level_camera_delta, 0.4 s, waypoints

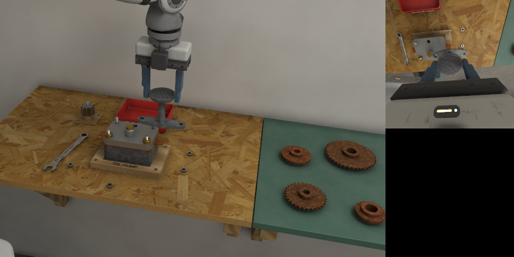R -39 486 913, -1 100 0, 98 1 -18, 59. Camera 685, 3 53 85, 100 -6 0

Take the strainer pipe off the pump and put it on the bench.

R569535447500500499489
